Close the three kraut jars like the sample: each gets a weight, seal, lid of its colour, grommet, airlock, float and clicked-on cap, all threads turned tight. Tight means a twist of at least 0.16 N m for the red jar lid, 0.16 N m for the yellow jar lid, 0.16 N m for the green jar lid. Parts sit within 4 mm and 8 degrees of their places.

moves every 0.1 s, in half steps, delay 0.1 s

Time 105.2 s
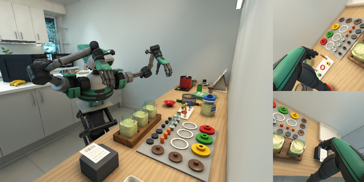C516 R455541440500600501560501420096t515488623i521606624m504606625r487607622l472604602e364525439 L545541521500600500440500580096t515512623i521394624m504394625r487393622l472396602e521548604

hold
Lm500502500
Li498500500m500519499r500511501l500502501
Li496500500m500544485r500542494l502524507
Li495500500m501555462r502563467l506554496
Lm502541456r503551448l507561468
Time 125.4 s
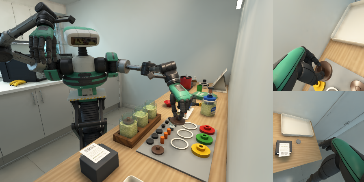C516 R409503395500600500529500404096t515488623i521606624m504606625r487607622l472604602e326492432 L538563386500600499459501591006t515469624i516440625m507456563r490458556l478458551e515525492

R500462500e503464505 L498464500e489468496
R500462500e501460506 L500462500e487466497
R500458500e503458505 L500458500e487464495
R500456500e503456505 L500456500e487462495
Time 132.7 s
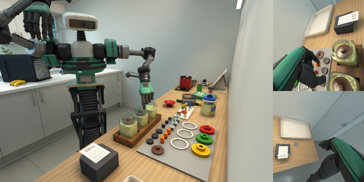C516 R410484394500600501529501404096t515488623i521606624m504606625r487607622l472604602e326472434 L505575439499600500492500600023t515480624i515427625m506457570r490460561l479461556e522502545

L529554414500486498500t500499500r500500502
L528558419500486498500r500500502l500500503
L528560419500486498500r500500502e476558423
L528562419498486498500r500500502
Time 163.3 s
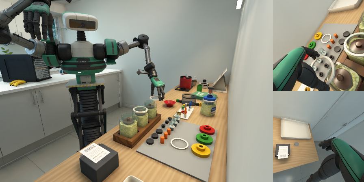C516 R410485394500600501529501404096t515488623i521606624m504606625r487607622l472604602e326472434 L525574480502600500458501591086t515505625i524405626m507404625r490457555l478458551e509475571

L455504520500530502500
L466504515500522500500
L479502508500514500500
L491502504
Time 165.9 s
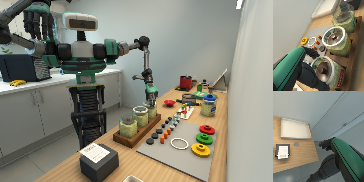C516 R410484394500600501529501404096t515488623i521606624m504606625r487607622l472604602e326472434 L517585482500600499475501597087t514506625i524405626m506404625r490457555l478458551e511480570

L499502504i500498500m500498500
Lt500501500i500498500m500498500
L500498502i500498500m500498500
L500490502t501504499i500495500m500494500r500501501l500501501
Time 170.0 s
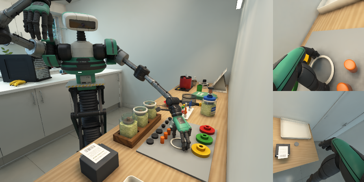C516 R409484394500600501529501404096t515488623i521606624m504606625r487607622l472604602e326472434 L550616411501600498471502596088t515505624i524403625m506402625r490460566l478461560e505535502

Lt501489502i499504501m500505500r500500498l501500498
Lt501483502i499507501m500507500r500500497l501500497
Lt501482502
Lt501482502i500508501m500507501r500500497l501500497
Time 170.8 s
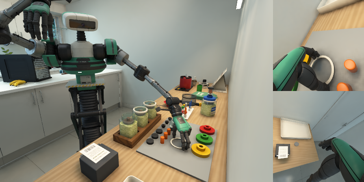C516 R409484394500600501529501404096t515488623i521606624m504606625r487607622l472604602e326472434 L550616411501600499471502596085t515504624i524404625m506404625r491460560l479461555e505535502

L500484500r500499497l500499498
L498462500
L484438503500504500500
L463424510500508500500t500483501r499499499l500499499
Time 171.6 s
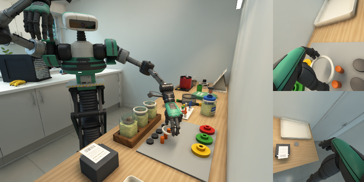C516 R410484394500600501529501404096t515488623i521606624m504606625r487607622l472604602e326472434 L534594416501600498486502599085t515504624i524404625m506404625r490458557l478459552e517526522

L409440523502522502500e518466539
L407440523500522502500
L407440523500524502500
L405446524500526502500
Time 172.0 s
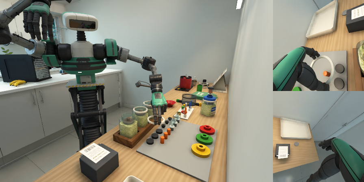C516 R410485394500600501529501404096t515488623i521606624m504606625r487607622l472604602e326472434 L514581421501600498502502600085t515504624i524404625m506404625r490458556l478458551e520519529

L401458525502524502500
L397472525502524502500
L401486523500524502500
L411496523500520502500
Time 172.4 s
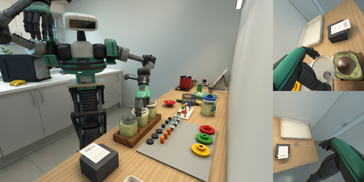C516 R410484394500600501529501404096t515488623i521606624m504606625r487607622l472604602e326472434 L493574426501600498520502598085t515504624i524404625m506404625r490458556l478458551e521517532

L432500516500514502500
L455502511500510500500
L478500504500506500500
hold
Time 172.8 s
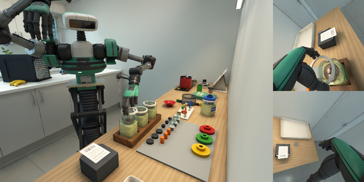C516 R410485394500600501529501404096t515488623i521606624m504606625r487607622l472604602e326472434 L482575429500600498528502596085t515504624i524404625m506404625r490458556l478458551e520518531

hold
hold
L500510500
L498522500
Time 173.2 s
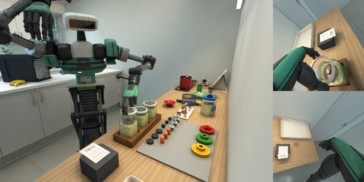C516 R410485394500600501529501404096t515488623i521606624m504606625r487607622l472604602e326472434 L482575429500600498528502596085t515504624i524404625m506404625r490458556l478458551e520518531

L496526501
L498524500
L500522500
L500518500
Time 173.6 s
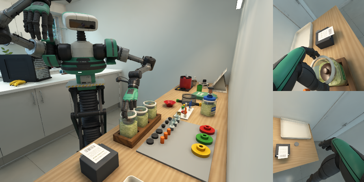C516 R410485394500600501529501404096t515488623i521606624m504606625r487607622l472604602e326472434 L482581429500600498528501596085t515504624i524404625m506404625r490458556l478458551e520520531

L500510500
hold
hold
hold
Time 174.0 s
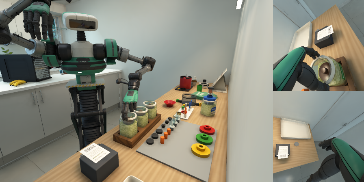C516 R410484394500600501529501404096t515488623i521606624m504606625r487607622l472604602e326472434 L482582429500600498528502596085t515504624i524404625m506404625r490458556l478458551e519521531

L500506500
L500512500
L500516500
L500514500t500488502i499506501m500506501r500499500
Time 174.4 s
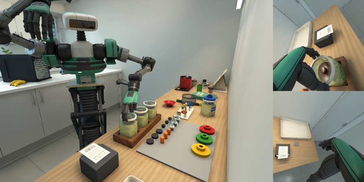C516 R410484394500600501529501404096t515488623i521606624m504606625r487607622l472604602e326472434 L482584429500600498528502596085t515504624i524404625m506404625r490458556l478458551e519522531

L500508502t500496500i500502500m500502500r500499500
Lt500501500i500499500m500499500r500501500
L501502504t500501500i500499500m500499500r500501500
L501500504t500501500i500498500m500498500
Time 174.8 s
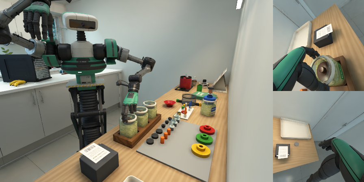C516 R410484394500600501529501404096t515488623i521606624m504606625r487607622l472604602e326472434 L482585429500600498528502596089t515506624i524402625m506402625r490458556l478458551e519522531

L500496502t500502500i500498500m500498500
L500492502t500505500i500495500m500494500r500500501l500501501
L500478500t500505499m500494500r500502503
L500460500i499496499r500501506l501502505
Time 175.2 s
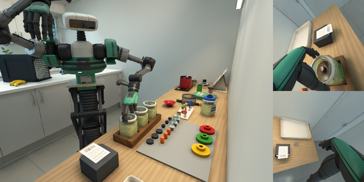C516 R410485394500600501529501404096t515488623i521606624m504606625r487607622l472604602e326472434 L482583430500600498528502596096t514510623i525397625m507397625r490459557l478459552e519521531

L498436500l501501503
L500418500r500500503l501502504
L498404500r500500502l501502503
L498398500r500500502e507468496
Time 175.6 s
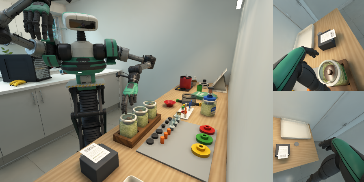C516 R410485394500600501529501404096t515488623i521606624m504606625r487607622l472604602e326472434 L482567430500600498528502596096t514511623i524395624m507395625r490460562l479462557e521516532

L500396500r500500502l500500502e507468494
L500396500r500500502
L500396500r500500502
L498398500l500499501
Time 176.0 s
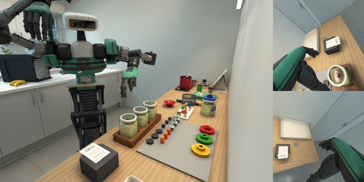C516 R410485394500600501529501404096t515488623i521606624m504606625r487607622l472604602e326472434 L482544430500600498528502596096t514511623i524395624m507395625r490460565l479462559e522510530

L498404500
L498416500
L500438500
L500460500
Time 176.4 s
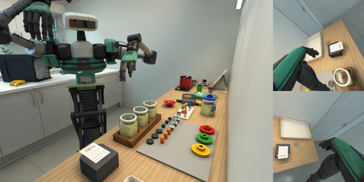C516 R410485394500600501529501404096t515488623i521606624m504606625r487607622l472604602e326472434 L482527430500600498528502596096t514511623i524395624m507395625r490460566l479461559e522508525

L500480500
hold
hold
hold
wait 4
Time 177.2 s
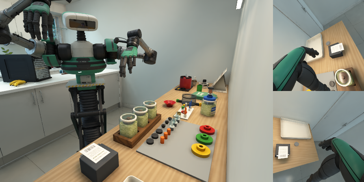C516 R410485394500600501529501404096t515488623i521606624m504606625r487607622l472604602e326472434 L482524430500600498528501596096t514511623i524395624m507395625r490460566l479461559e522508524

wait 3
R500502500 L500502500
R500512500e501516496 L500512500e500516498
R500524500e503530493 L500524500e499532494
R500538498e503542493 L498538498502500502500e500546492
R499546496e502548491 L500544498e501552494
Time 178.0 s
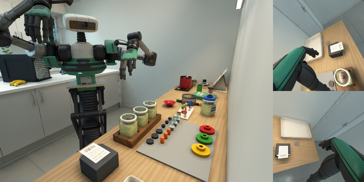C516 R410490394500600501529501404096t515488623i521606624m504606625r487607622l472604602e326478433 L482530429500600499528501596096t514511623i524395624m507395625r490460566l479461559e522513524

R500552498e500552490 L500550498e502554498
R500544500e502546491 L500544500e502548498
R500542500e502546491 L500544500e502548498
R500538502e502542491 L500540500e501546496
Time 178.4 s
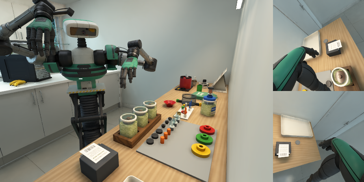C516 R410500394500600501529501404096t515488623i521606624m504606625r487607622l472604602e326489431 L482540429500600499528501596096t514511623i524395624m507395625r490460566l479461559e522525523

R500536500e502538491 L498534500e503542495
R500538500502500502500e504542491 L500538500e503544495
R500542500e504546489 L500542500e503546495
R500540500500500500500e502546489 L500542500e503546495
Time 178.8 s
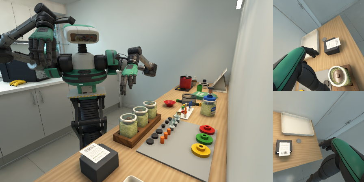C516 R410509394499600502529502404096t515488623i521606624m504606625r487607622l472604602e327498429 L482549429500600499528501596096t514511623i524395624m507395625r490460566l479461559e523534522

R500540500e500546490 L500542500e503546495
R500542500e501546487 L500540500e503546495
R500536500e502544489 L500536500e503542495
R498534500e502542489 L500534500e505540495
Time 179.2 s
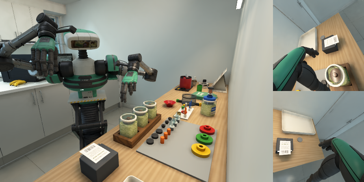C516 R410518394499600501529501404096t515488623i521606624m504606625r487607622l472604602e327508426 L482558429500600499528501596096t514511623i524395624m507395625r490460566l479461559e524544521

R498538500e501546487 L498540502e505544495
R500544500e503550485 L498542502e505548495
R500542502e503550485 L500540500e505548495
R498532502e505546485 L500534500e504546491
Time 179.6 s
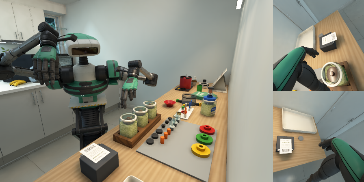C516 R410527394499600502529502404096t515488623i521606624m504606625r487607622l472604602e327518424 L482567429500600499528501596096t514511623i524395624m507395625r490460566l479461559e525554521

R499520504e505538487 L498522502e504544489
R499510504498500500500e505522493 L498508502e505528493
R499500504 L498500502498500500500e502510500
hold
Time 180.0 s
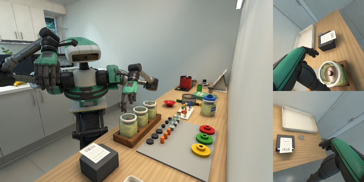C516 R409529394500600500529500404096t515488623i521606624m504606625r487607622l472604602e328523422 L482569429500600498528502596096t514511623i524395624m507395625r490460566l479461559e525560519

R500500502
hold
hold
hold
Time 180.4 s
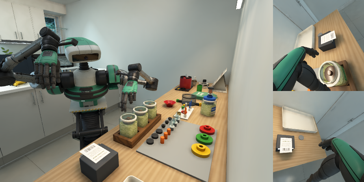C516 R410529394499600500529501404096t515488623i521606624m504606625r487607622l472604602e328523422 L481569430500600498528502596096t514511623i524395624m507395625r490460566l479461559e525560519

hold
L500500500
Le501490504
Le504472511
Le506460519
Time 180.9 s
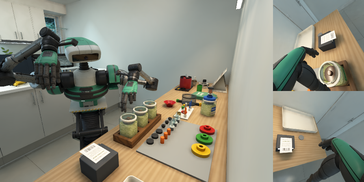C516 R410529394499600501529501404096t515488623i521606624m504606625r487607622l472604602e328523422 L482569429500600498528502596096t514511623i524395624m507395625r490460566l479461559e526557520

Le506460519
Le503464516
Le502474512
Le500472510
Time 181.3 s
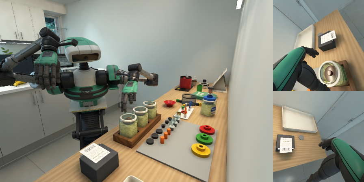C516 R410529394499600501529501404096t515488623i521606624m504606625r487607622l472604602e328523422 L481569429500600498528502596096t514511623i524395624m507395625r490460566l479461559e527550523

hold
Le499478506
L500502502
hold
